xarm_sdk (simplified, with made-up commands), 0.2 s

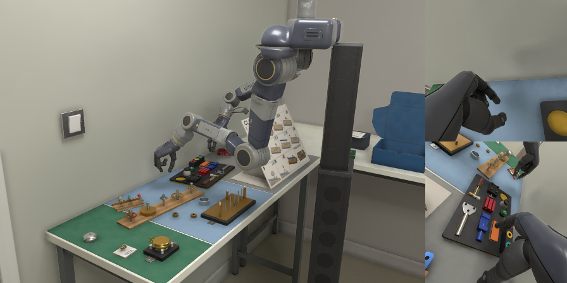R 426 -282 89, 0 0 -100, 29 96 0, 95, tips 15 -8 124, 24 102 125, 6 102 125, -10 40 66, -21 39 59. L 531 67 84, 3 -9 -100, -94 -33 0, 8, tips 15 -30 124, 15 -62 125, 6 -43 74, -10 -40 66, -21 -39 60. Base. Camera -159 1393 666, 33 -90 -30, -94 -35 2
right.set_servo_cartesian([425.6, -282.2, 89.1, 180.0, 0.2, 163.2])
right.set_gripper_position(844)
right.move_thumb(14.6, -8.2, 124.2)
right.move_index(23.8, 102.0, 125.3)
right.move_middle(6.3, 102.2, 125.3)
right.move_ring(-10.0, 40.0, 65.9)
right.move_little(-21.2, 38.7, 59.4)
left.set_servo_cartesian([530.7, 67.3, 83.7, 179.8, -5.6, -70.4])
left.set_gripper_position(74)
left.move_thumb(15.1, -29.6, 124.4)
left.move_index(15.4, -62.4, 125.2)
left.move_middle(6.2, -43.4, 74.2)
left.move_ring(-9.7, -40.4, 65.6)
left.move_little(-21.4, -39.0, 59.6)
base.move(0.0, 0.0, 0.0)

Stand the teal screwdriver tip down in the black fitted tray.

right.set_servo_cartesian([425.7, -282.4, 89.0, 180.0, 0.2, 163.2])
right.move_thumb(14.7, -8.3, 124.4)
right.move_index(23.7, 101.7, 125.4)
right.move_middle(6.3, 101.5, 125.3)
right.move_ring(-10.0, 40.0, 66.0)
right.move_little(-20.9, 38.8, 59.4)
left.set_servo_cartesian([547.2, 100.2, 82.1, 180.1, -4.9, -65.9])
left.set_gripper_position(82)
left.move_thumb(15.0, -29.1, 124.8)
left.move_index(15.3, -64.1, 125.6)
left.move_middle(6.0, -43.0, 74.7)
left.move_ring(-9.7, -40.4, 65.1)
left.move_little(-21.2, -39.0, 59.7)
base.move(0.0, 0.1, 0.0)
